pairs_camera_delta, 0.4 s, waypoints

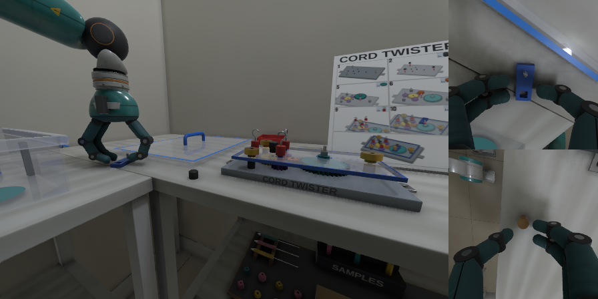R 310 32 91, 0 98 21, 27 -20 94, 27, tips 0 -23 146, 12 21 147, -12 21 147. L -223 27 348, 0 98 20, 100 0 2, 32, tips 0 25 129, 12 -24 131, -12 -24 130. Base. Head 28 12. Camera 104, 0 -98 -21

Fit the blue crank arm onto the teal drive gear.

R: grip=+1 thumb thumb_x=+0 thumb_y=+0 thumb_z=+0 index index_x=+0 index_y=+0 index_z=+0 middle middle_x=+0 middle_y=+0 middle_z=+0 | L: position x=+0 y=+10 z=+2 rotation rx=+0.1 ry=+0.0 rz=+0.0 grip=-1 thumb thumb_x=+0 thumb_y=-2 thumb_z=+0 index index_x=+0 index_y=+2 index_z=+0 middle middle_x=+0 middle_y=+2 middle_z=+0 | base forward=+0 left=+0 turn_left=+0.0
